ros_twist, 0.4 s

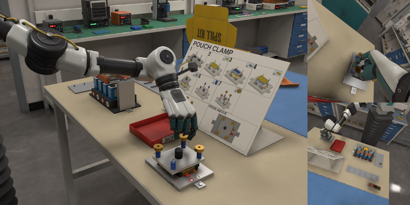R 209 -808 77, 0 0 -100, -59 -81 0, 1, tips 0 35 124, 29 58 125, 7 45 68, -10 41 61, -22 40 55. Base. Camera -525 -1067 514, 83 40 -40, 43 -90 -1

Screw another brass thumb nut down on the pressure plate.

twist: {linear: {x: 0.000, y: 0.000, z: 0.000}, angular: {x: 0.00, y: 0.00, z: 0.00}}
gripper: {position: 0.000}
thumb: {thumb_x: 0.012, thumb_y: -0.005, thumb_z: 0.000}
index: {index_x: -0.007, index_y: 0.002, index_z: -0.001}
middle: {middle_x: 0.000, middle_y: 0.000, middle_z: 0.000}
ring: {ring_x: 0.000, ring_y: 0.000, ring_z: 0.003}
little: {little_x: -0.001, little_y: 0.000, little_z: 0.003}
cmd_vel: {linear: {x: 0.000, y: 0.000}, angular: {z: 0.000}}
